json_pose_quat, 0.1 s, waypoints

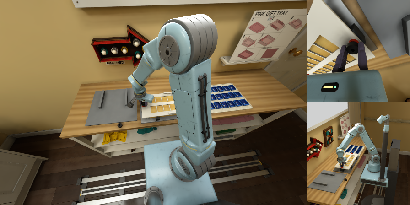R 416 200 75, 0 0 -100, 44 90 0, 27. Base. Camera 13 175 614, 59 -8 -80, -13 -99 0
{"arm": {"position": [0.416, 0.200, 0.075], "rotation": [0.002, -0.227, -0.974, -0.001], "gripper": 0.027}, "base": [0.000, 0.000, 0.000]}

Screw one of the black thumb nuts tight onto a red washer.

{"arm": {"position": [0.423, 0.193, 0.076], "rotation": [0.002, -0.560, -0.828, -0.002], "gripper": 0.000}}
